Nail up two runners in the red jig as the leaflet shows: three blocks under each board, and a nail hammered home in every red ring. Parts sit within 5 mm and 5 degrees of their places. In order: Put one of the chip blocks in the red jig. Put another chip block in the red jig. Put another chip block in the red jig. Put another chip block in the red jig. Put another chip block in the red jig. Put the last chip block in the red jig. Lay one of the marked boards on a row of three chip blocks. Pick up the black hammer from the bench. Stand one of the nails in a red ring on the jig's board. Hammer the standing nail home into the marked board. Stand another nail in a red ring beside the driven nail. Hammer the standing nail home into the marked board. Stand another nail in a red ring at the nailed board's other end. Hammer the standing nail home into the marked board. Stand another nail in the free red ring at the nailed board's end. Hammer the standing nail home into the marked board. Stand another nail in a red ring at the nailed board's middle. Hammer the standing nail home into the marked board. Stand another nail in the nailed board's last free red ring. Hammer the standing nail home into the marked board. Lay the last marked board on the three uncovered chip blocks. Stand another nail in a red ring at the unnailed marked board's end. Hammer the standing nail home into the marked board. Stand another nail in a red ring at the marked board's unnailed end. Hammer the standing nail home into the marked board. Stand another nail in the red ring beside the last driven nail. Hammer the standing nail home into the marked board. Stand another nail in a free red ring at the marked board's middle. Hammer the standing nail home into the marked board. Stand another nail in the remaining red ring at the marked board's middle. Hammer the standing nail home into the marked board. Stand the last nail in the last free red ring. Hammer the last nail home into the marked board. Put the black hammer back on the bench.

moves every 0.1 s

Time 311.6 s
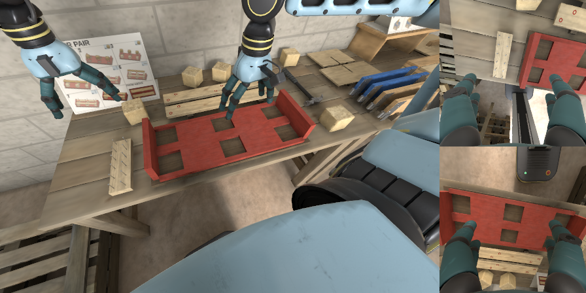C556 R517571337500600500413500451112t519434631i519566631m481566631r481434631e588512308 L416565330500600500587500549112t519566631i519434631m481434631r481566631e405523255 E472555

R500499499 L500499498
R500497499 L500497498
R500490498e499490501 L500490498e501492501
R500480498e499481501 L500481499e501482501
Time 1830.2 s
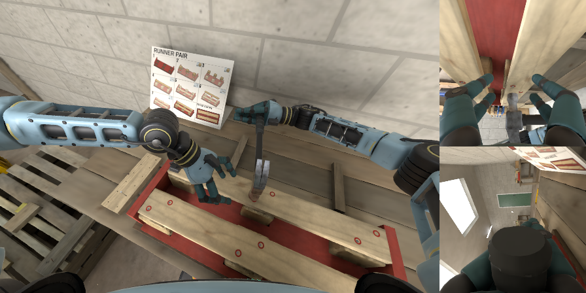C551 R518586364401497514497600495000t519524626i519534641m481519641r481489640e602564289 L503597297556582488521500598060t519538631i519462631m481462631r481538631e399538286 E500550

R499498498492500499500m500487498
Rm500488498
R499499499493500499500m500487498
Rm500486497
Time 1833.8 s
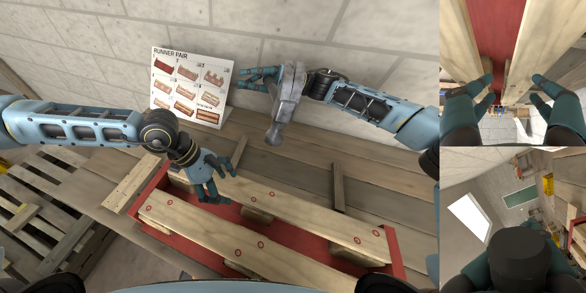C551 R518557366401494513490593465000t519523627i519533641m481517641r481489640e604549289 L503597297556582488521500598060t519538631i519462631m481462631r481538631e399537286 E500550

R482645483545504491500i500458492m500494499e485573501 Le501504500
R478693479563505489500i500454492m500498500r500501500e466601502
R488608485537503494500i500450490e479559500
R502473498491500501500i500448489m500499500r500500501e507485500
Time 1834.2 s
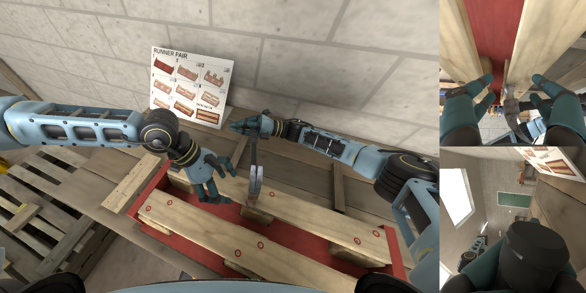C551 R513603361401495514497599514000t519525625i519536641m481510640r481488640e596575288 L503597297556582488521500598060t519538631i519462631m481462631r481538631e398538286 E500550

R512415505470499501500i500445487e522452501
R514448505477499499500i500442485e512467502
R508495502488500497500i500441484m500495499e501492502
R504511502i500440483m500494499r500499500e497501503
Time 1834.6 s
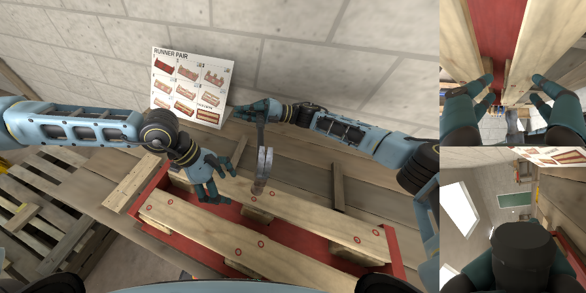C551 R517584363401498514497599490000t519525626i519535641m481515640r481489640e603564289 L503597297556582488521500598060t519538631i519462631m481462631r481538631e399538287 E500550

Re498501502
Ri500440482m500493499e499497502
Rm500492499
Rm500491499
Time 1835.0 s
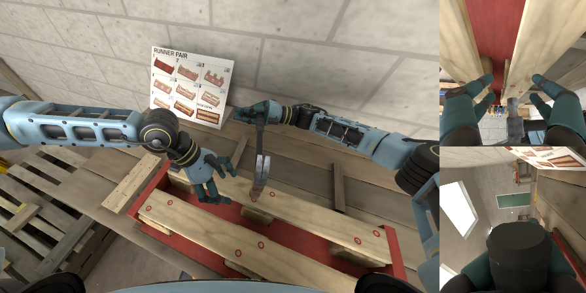C551 R517586363401499514498600491000t519524626i519534641m481518641r481489640e602564288 L503597297556582488521500598060t519538631i519462631m481462631r481538631e399538286 E500550

Rm500490498
R498487496495499501500m500488498
R497470491494499503500m500487498e507489497
R502418496478498506500m500485497e511464497
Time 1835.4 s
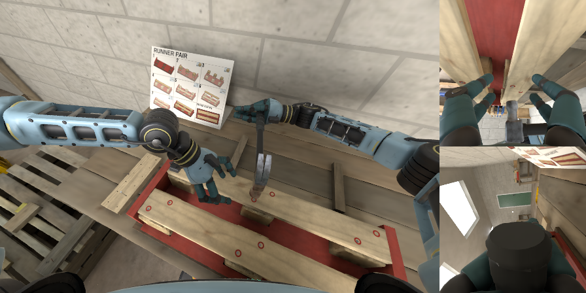C551 R517583362401497514496600491000t519524626i519534641m481516641r481489640e603563288 L503597297556582488521500598060t519538631i519462631m481462631r481538631e399538286 E500550

R511365506456497509500m500486497e506434500
R508414504468498505500m500484497e503458501 Le499501500
R495532493506501497500m500484496e497514502
R482647484544504491500e485574503
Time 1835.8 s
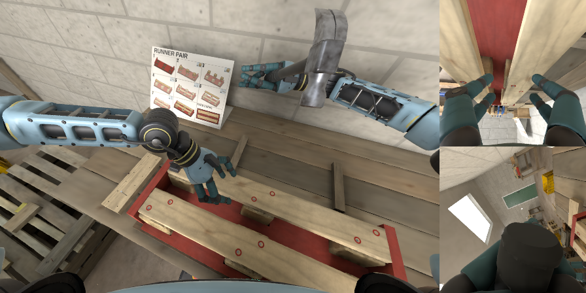C551 R519558364401495513491594467000t519524626i519534641m481504638r481488640e606551288 L503597297556582488521500598060t519538631i519462631m481462631r481538631e399538287 E500550

R478693480563505489500m500502500e466601503
R487609486536504494500m500508502r500501500e480558500
R502471498488500501500e507485500
R516356510453497505500m500504501r500505499e526424501
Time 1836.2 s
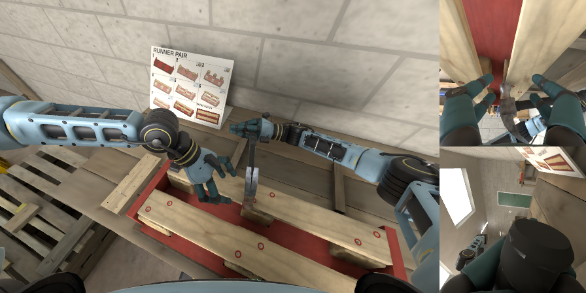C551 R514597359401495514496600506000t519524626i519534641m481508639r481484641e600571287 L503597297556582488521500598060t519538631i519462631m481462631r481538631e399538285 E500550

R522307516438495509500r500504499e519403500 Le500500500
R512388506462497506500i500461493e508443501
R496525493506501498500i500462493m500492499r500502499e499511500
R483646484546504491500i500459492m500493499e486573502
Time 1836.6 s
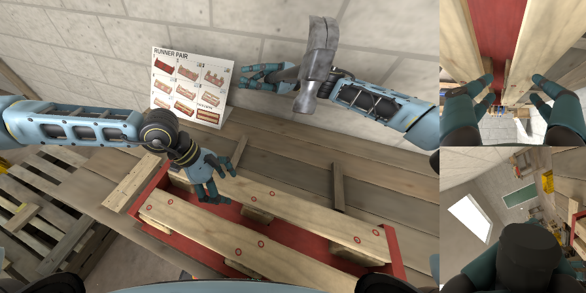C551 R519558364401495513491594466000t519525626i519536641m481512640r481488640e606552288 L503597297556582488521499598060t519538631i519462631m481462631r481538631e399537287 E500550

R478693481563505489500i500453491m500498500e466601502
R488608486537504493500i500450490r500501500e481557499
R501471498490501501500i500448489m500499500e508486498
R516354510453497506500i500445487m500499500r500499501e527423500
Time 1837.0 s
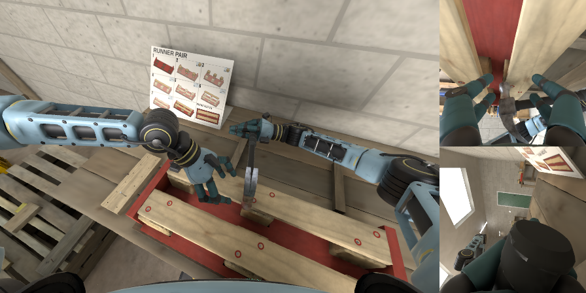C551 R514598359401495514497600508000t519526625i519536641m481511640r481488640e601572287 L503597297556582488521500598060t519538631i519462631m481462631r481538631e399537286 E500550

R522307515437495510500i500443486m500502500r500502500e519403501 Le499501500
R513388506460496506500i500462494m500494499e508443501
R496524493505500498500m500492499e498510501
R482645484545504491500i500458493m500493499e486571502
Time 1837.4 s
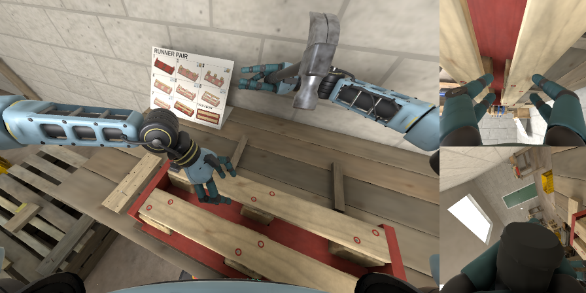C551 R519559364401495512491594466000t519526625i519536641m481516641r481489640e606552288 L503597297556582488521499598060t519538631i519462631m481462631r481538631e399537287 E500550

R478693480564506489500i500454492m500494499e467601502
R488608486537504494500i500450491e480558499
R501473498490500501500i500448490e507486498
R511416506471499501500i500445488e521453500
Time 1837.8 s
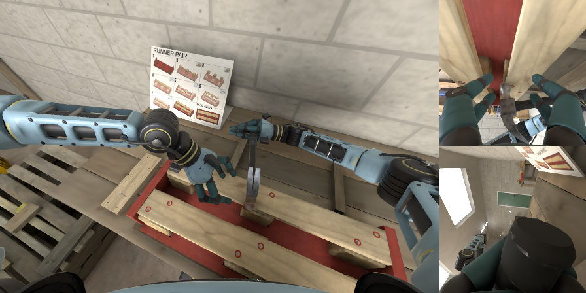C551 R514598359401495514496600507000t518526625i519537641m481511640r481487640e600572287 L503597297556582488521500598060t519538631i519462631m481462631r481538631e399537286 E500550

R511448508478500499500i500442487m500499500e509469505
R506496506i500443486m500495499e497492505
R502511504495500498500i500442485m500495499e494500506
Rm500495499e497501503
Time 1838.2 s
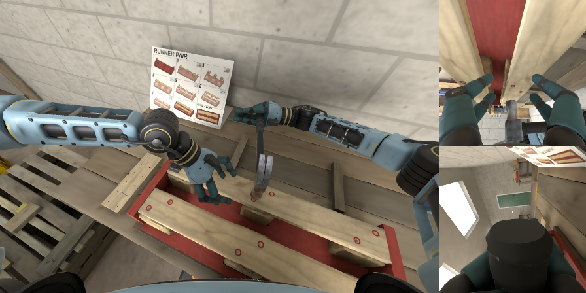C551 R517587363401498514497599490000t518524626i519535641m481519641r481490640e603564288 L503597297556582488521500598060t519538631i519462631m481462631r481538631e399537286 E500550

Ri500442484m500492499
R499497497496500499500i500441483m500488498
Ri500440483m500486497
Ri500440482m500488498 Lt500498500i500502500m500502500r500498500
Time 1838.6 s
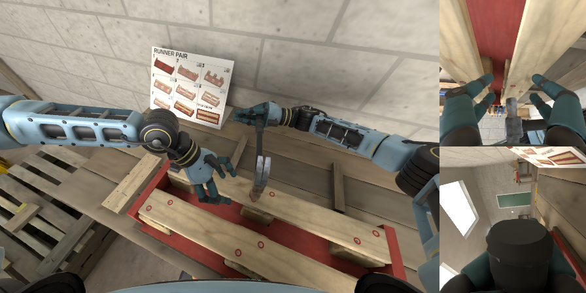C551 R517587362401498514497600491000t518524626i519534641m481515640r481490640e603565288 L503597297556582488521500598060t519538631i519462631m481462631r481538631e399537286 E500550

Rm500489498 L494500502500500501500t500488500i500512500m500512500r500488500
L485499505501501502500t500488500
Rt501532463m500488497 L471498511501502504500t500488500i500512500m500512500r500488500
Rm500487497 L456497516502503506500t500488500i500512500m500512500r500488500
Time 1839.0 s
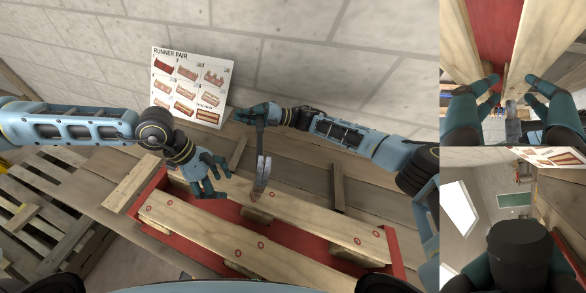C551 R517587362401498514497600491000t519524626i519534641m481513640r481490640e603565288 L498597299554583488522499597037t519526631i519472631m481473631r481527631e396538284 E500550

L446498521502504507500t500489500i500512500m500513500r500488500
Rt500532463m500489497 L441498523503504508500t500496499i500507498m500507498r500494498
Rm500489497 L440498523503504509500t500499500i500502500m500502500r500499500
Rm500489497 L440497523502504509500t500495499i500507498m500507498r500493498
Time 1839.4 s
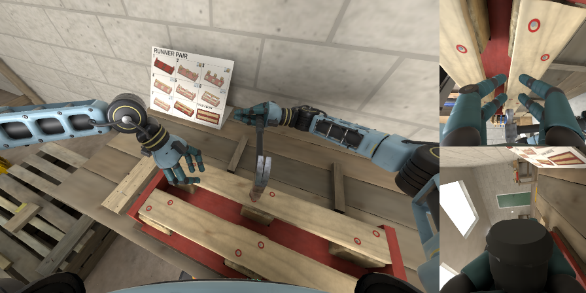C551 R517587362401498514497600491000t519524627i519534641m481509639r481490640e603565288 L479596307547588488526499596019t519517631i519482630m481483630r481518630e387540274 E500550

Rm500491498 L440497523502505509500t500486495i500521492m500521491r500479492
L440497523502505509500t500500501i500500501m500500501r500501501
L440497523503505509500t500498500i500503500m500503500r500498500
Rm500491498 L440497524503504509500t500506503i500492504m500492504r500507504
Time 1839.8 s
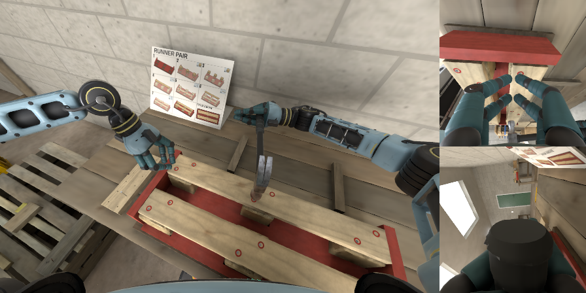C551 R517587362401498514497600491000t519524627i519533641m481509639r481490640e603565288 L458596315538592488532499595005t519512630i519490629m481490629r481511629e382542267 E500550

Rm500490498 L441498523503504510500t500503501m500495502r500504502e495497490
Rm500490498e498495504 L442499522503504510500
Rm500490498 L446502519504503512500
Rm500492498 L450507516505503514500i500499500
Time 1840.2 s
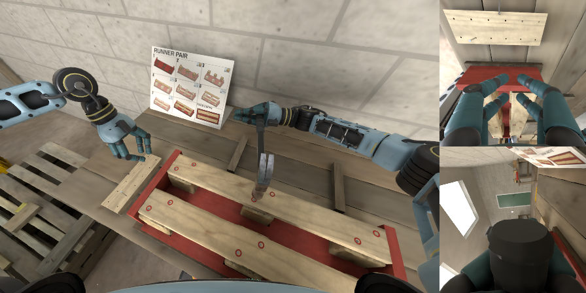C551 R517587362401498514497600491000t519524627i519533641m481512640r481490640e603564288 L437596323527596490536499593012t519515631i519486631m481486631r481514631e380541263 E500550

R503496499m500491498 L457513512506502516500
R506493499494501499500 L462518508507501518500
R513486500492502500500 L467522505508501520500
R519480500490503500500 L470524503509500521500
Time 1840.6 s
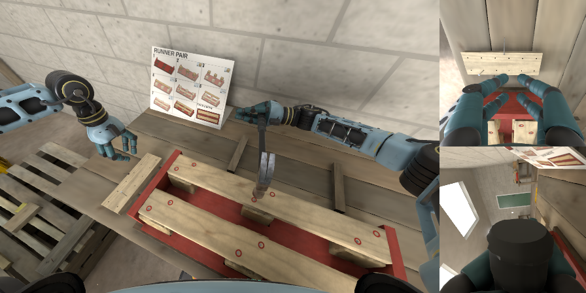C551 R519585363401499515497599490000t519524627i519533641m481512640r481490640e604563287 L423602326508600496538500593013t519515631i519486631m481486631r481514631e380542262 E500550

R524475501489504501500m500490497 L472526501510500522500
R527474502488504501500m500489497 L472527501510500522500
R527473502488504501500m500488497 L472527501510500522500
R527473502488504501500t499532463m500488497 L472527502509500521500
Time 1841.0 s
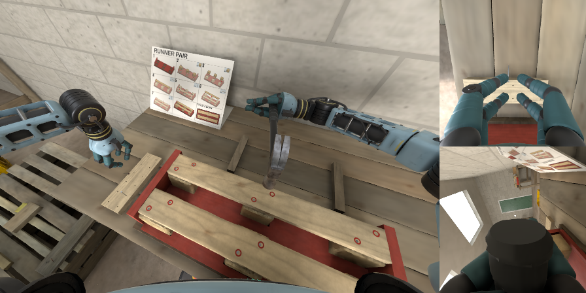C551 R528577364402498520495598482000t519524627i519533641m481510639r481490640e609559283 L412611327482598507538500593013t519515631i519486631m481486631r481514631e379545261 E500550

R527473502488505501500m500490497 L474527501509500520500
R527473502488505501500m500490497 L479527500509500519500
R527473502489504501500m500490497 L489526497508501516500
R526472501489504501500m500490497 L501524495506501512500
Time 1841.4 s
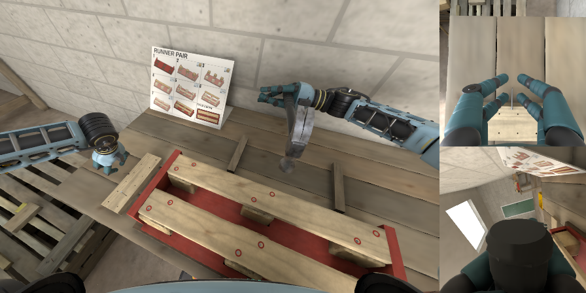C551 R537568365403499526492596474000t518524627i519533641m481507638r481490640e614555279 L404620328461590516538500593013t519515631i519486631m481486631r481514631e379547262 E500550

R520479501490503501500t500532463 L506518495504500508500
R511488500m500491498e502494498 L506509497502500504500
Re500497500 L502503498
Re499498502 Le502497503
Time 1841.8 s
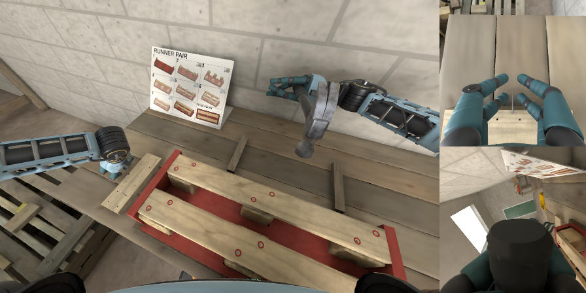C551 R543563366404500529491595469000t518524627i519533641m481506638r481490640e615552277 L405625327454587519538500593013t519515631i519486631m481486631r481514631e381548266 E500550

R499498498m500493498e499499501
R499498498496500501500t501532463m500494499e499497502
R500498498e499497501
Rm500494499e499497501
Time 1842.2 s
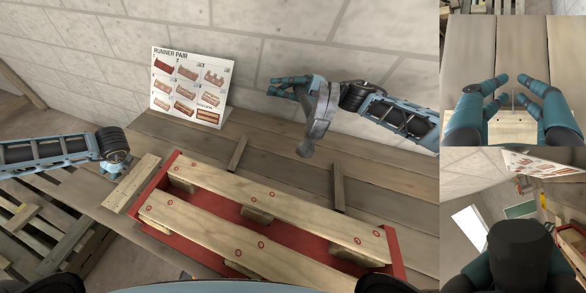C551 R543563366404499529490595470000t519524627i519533641m481511640r481490640e616552277 L405625327454587519538500592013t519515631i519486631m481486631r481514631e381547266 E500550

Rm500493499
Rm500490498
hold
R499499498
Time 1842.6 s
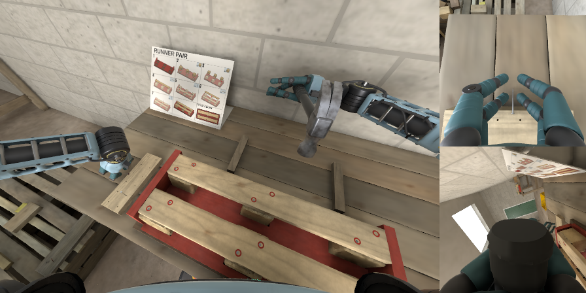C551 R543563366404498529489595470000t519523627i519533641m481513640r481490640e616552277 L405625327454587519538500592013t519515631i519486631m481486631r481514631e381547266 E500550

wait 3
Rt500532463m500488497 L500500499
L501502499
L502504498500500499500
L504506497499500498500
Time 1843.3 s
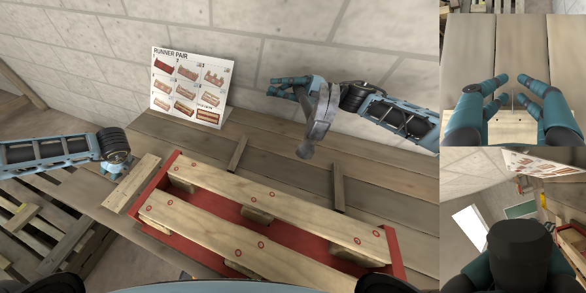C551 R543563366404498529489595470000t519524627i519533641m481510639r481490640e616552277 L406626327455587519538500592013t519515631i519486631m481486631r481514631e381547266 E500550

Rm500492498 L504507497
L504507497499500498500
hold
L502502498
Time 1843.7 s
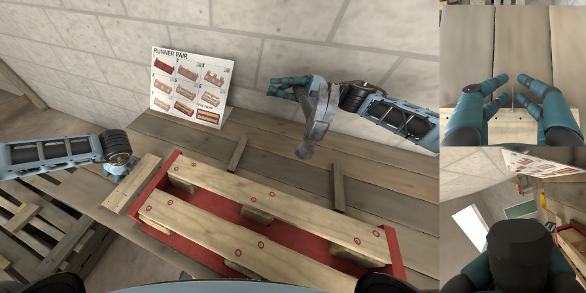C551 R543563366404499529489595470000t519524627i519533641m481509639r481490640e616552277 L407628326456588518538500592013t519515631i519486631m481486631r481514631e381548267 E500550

hold
hold
Rt499532463
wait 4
Rt500532463m500493499 L500499498
hold
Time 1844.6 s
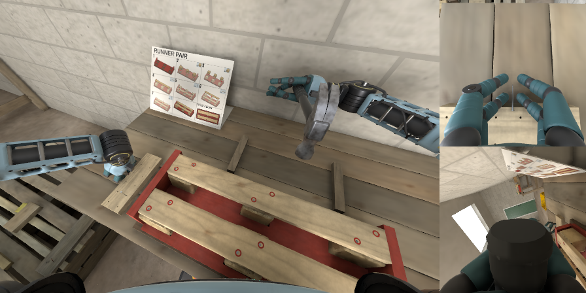C551 R543563366404499529489595470000t518524627i519533641m481510640r481490640e616552277 L407629326457588518538500592013t519515631i519486631m481486631r481514631e382548267 E500550

Rm500493499
L500499499
hold
Rt501532463
